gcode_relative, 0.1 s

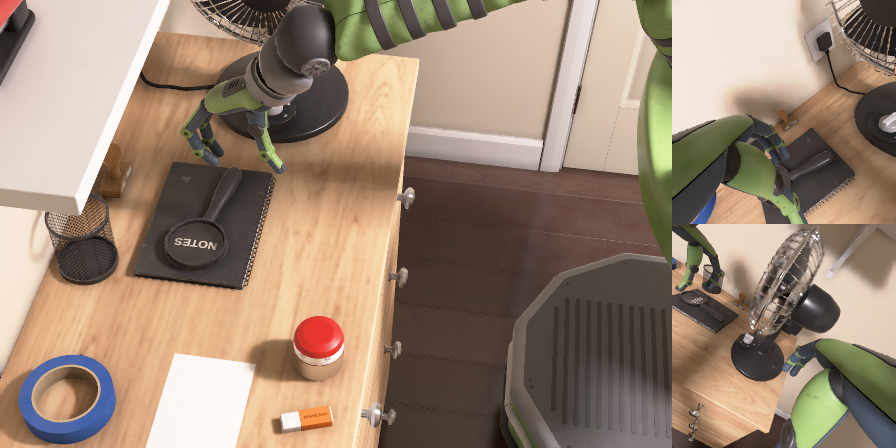R 520 21 209, 0 0 -100, 100 0 0, 118, tips 15 -28 141, 23 110 144, 6 110 144. L 739 349 133, -6 0 -100, -99 14 6, 73, tips 15 2 144, 24 -86 144, 6 -86 144. Camera 468 1358 1168, 10 -66 -75, -99 -16 1

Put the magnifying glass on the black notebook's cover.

M2
